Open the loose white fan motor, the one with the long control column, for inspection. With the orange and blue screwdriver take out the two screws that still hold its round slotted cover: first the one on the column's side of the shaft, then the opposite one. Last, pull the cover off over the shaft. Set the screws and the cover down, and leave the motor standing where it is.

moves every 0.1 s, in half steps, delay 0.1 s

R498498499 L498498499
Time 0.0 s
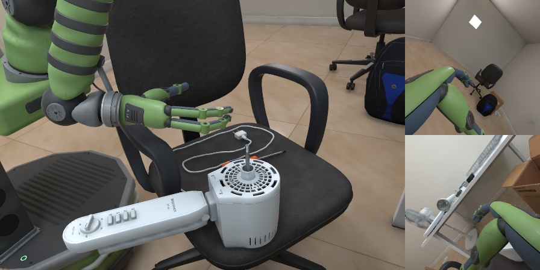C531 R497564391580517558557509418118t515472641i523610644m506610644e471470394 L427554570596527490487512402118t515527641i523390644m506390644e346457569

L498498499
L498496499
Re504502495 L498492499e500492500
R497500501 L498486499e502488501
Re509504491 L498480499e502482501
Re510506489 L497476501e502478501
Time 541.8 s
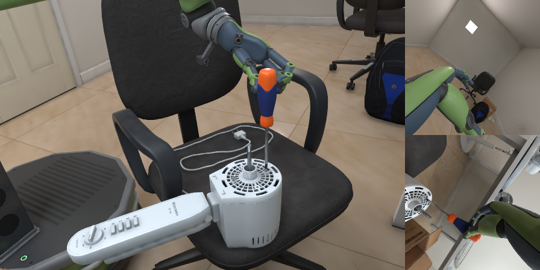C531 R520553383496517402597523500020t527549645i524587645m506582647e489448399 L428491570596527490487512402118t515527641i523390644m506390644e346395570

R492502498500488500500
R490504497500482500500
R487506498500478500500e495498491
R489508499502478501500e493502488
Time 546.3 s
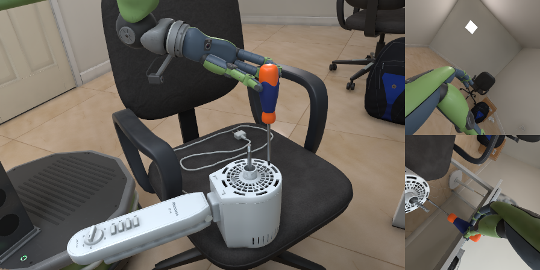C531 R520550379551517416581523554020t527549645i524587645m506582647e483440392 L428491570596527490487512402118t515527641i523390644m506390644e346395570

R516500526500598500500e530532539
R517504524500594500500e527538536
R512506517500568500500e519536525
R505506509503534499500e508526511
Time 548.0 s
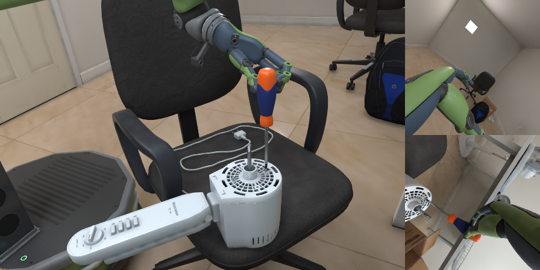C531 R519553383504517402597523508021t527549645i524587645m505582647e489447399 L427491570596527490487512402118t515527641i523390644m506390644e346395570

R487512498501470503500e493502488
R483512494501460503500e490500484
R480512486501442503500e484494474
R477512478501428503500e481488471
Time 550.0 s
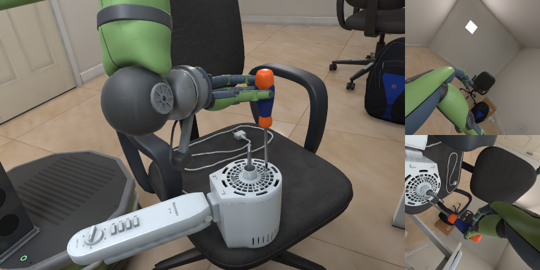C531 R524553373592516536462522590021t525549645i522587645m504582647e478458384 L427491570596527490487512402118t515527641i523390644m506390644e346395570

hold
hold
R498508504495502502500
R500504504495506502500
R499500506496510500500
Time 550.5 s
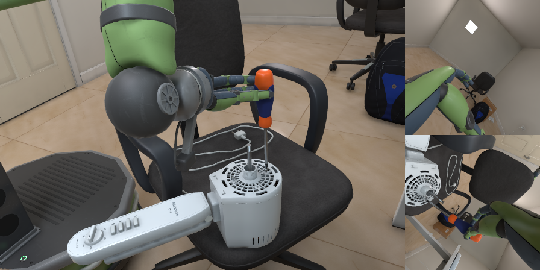C531 R524553373591516537460522589021t525549645i522587645m504582647e479459384 L427491570596527490487512402118t515527641i523390644m506390644e346395570

R501496507496512500500
R500490504496510500500
R498484504497510501500
R492482507498530499500
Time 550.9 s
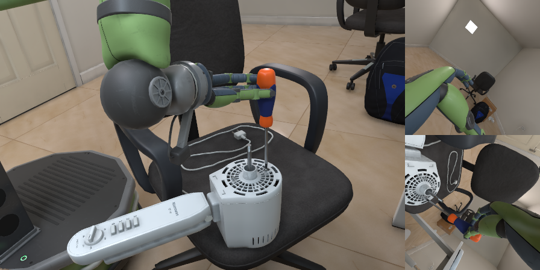C531 R524553374593517531465522591021t526549645i523587645m505582647e479455385 L428491570596527490487512402118t515527641i523390644m506390644e346395570

R487484514498558499500
R481490524500588500500
R481494531500608500500
R481498535500612500500
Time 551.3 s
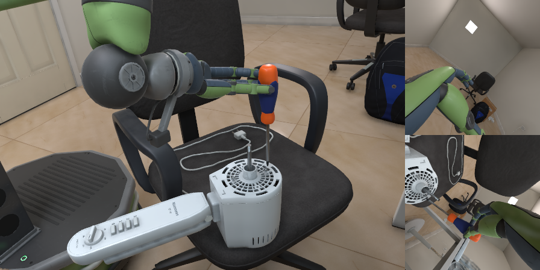C531 R524550374598517506490523597020t527549645i524587645m506582647e480447386 L427491570596527490487512402118t515527641i523390644m506390644e346395570

R482500536499610502500e506462516
R485500535501606503500e506476514
R490500533501602503500e513490520
R496498531502600501500e523502531
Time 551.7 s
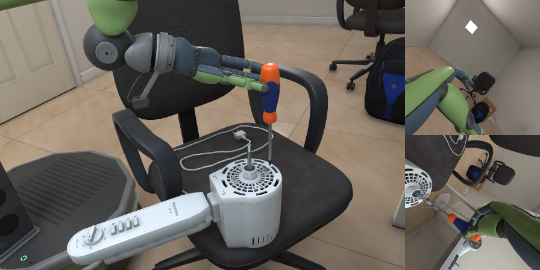C531 R522550376588516455541523588020t527549645i524587645m506582647e481440389 L427491570596527490487512402118t515527641i523390644m506390644e346395570

R502498532502598501500e528512538
R507498530500598500500e530518539
R511498528500600500500e531524542
R516502526500600500500e530532539
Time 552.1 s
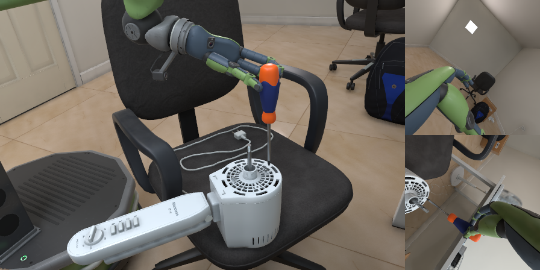C531 R520550379545517413584523548020t527549645i524587645m506582647e485440394 L428491570596527490487512402118t515527641i523390644m506390644e346395570

R518502522500596500500e528538538
R512506517500568500500e518534522
R505506509501534498500e511522514
R496508503501506498500e505510504
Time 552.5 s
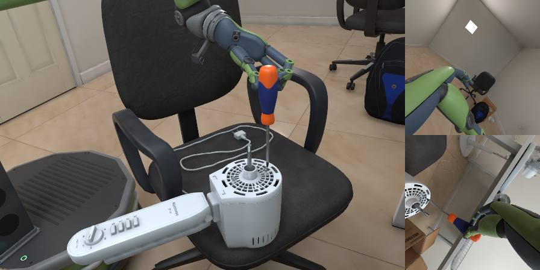C531 R520551382497517401597524501020t527549645i524587645m506582647e489445400 L428491570596527490487512402118t515527641i523390644m506390644e346395570

R496504498501494498500e499504497
R496504498e499504497
R498504499
R497502501
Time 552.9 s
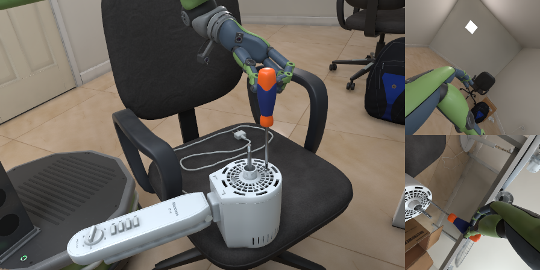C531 R519552382495518402597523499020t527549645i524587645m506582647e489447400 L427491570596527490487512402118t515527641i523390644m506390644e346395570

R497502501
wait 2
R498496499
R498494499
R497494501
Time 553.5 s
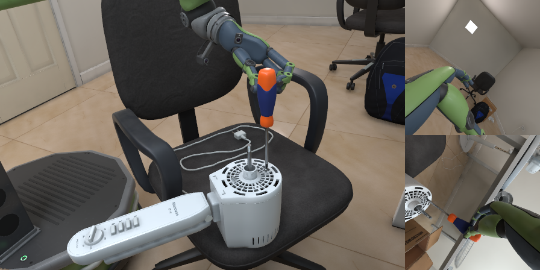C531 R520552383495517402597523500020t527549645i524587645m506582647e489447400 L428491570596527490487512402118t515527641i523390644m506390644e346395570

hold
R496498503
R496502503500498500500
R495504502500494500500
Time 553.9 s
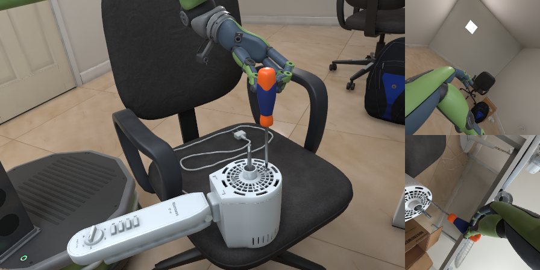C531 R519552383495518402597523500020t527549645i524587645m506582647e489446400 L428491570596527490487512402118t515527641i523390644m506390644e346395570

R494504499500488500500
R492504498500482500500
R490506497500478500500
R489508499502478501500
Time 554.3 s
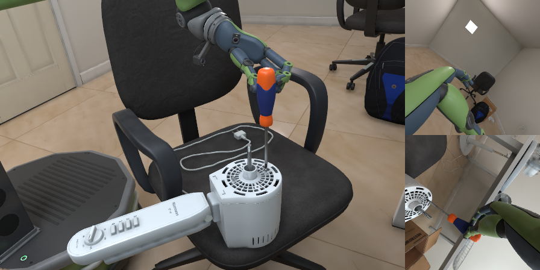C531 R519552383500517402597523504020t527549645i524587645m506582647e489447400 L427491570596527490487512402118t515527641i523390644m506390644e346395570

R488510501502476501500e496504494
R487512498501470503500e493506488
R485514495501460503500e489504481
R480512486501442503500e486494478
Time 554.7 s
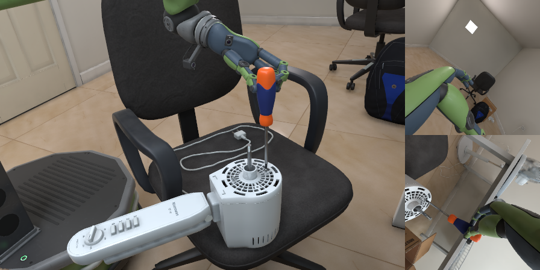C531 R519553383514517402596522517021t526549645i523587645m505582647e489446400 L427491570596527490487512402118t515527641i523390644m506390644e346395570

R477512478501428503500e480490468
R476510471500418504500
R477510469500412504500
R480510468500410504500
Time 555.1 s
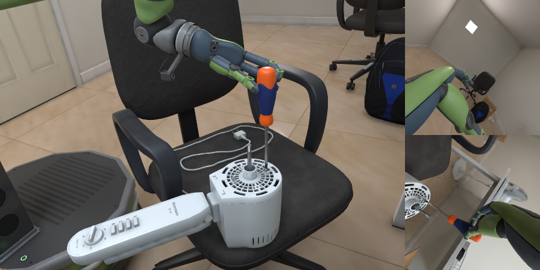C531 R519553381545516412585522548021t525549645i523587645m505583647e486445395 L427492570596527490487512402118t515527641i523390644m506390644e346395570

R484510465499410506500e476496466
R488510465499410506500e476502466
R493510465499408506500
R497510465497408505500
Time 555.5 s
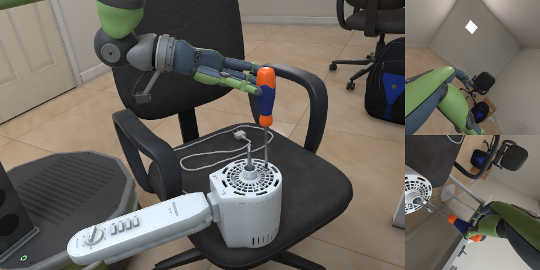C531 R520553378580516443554522581021t525549645i523587645m505583647e483444390 L427491570596527490487512402118t515527641i523390644m506390644e346395570

R500510464497408505500
R505512467497408505500
R507512468497408505500
R511512472496408505500
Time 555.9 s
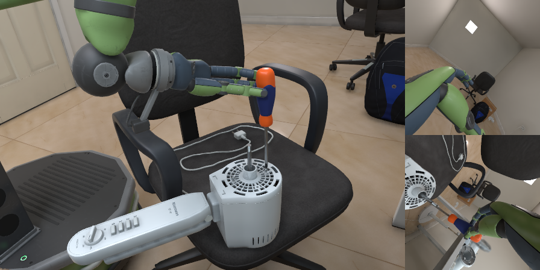C531 R521553375598516487510522597021t525549645i523587645m505582647e480447387 L427491570596527490487512402118t515527641i523390644m506390644e346395570

R512512475496414505500e486566482
R509512482496436505500e487552485
hold
hold
